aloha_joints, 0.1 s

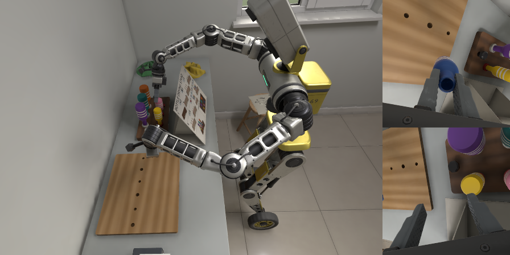R joints 102 26 -114 59 -56 61 20, 617 -137 248, 18 37 -91, 10 -93 -36, 60. L joints 69 32 -51 64 -100 82 32, 612 184 233, 23 -44 -87, 9 -88 47, 20. Torso joints 423. Base. Camera 405 803 1003, 3 -69 -73, -100 1 -5
[1.211, 0.558, -0.896, 1.124, -1.741, 1.435, 0.562, 0.18, 1.787, 0.455, -1.981, 1.032, -0.970, 1.067, 0.356, 0.55, 0.423, 0.000, 0.000, 0.000]

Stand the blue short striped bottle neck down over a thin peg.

[1.188, 0.564, -0.829, 1.152, -1.632, 1.406, 0.573, 0.00, 1.765, 0.520, -1.902, 1.054, -0.880, 1.061, 0.317, 0.55, 0.423, 0.000, 0.000, -0.001]
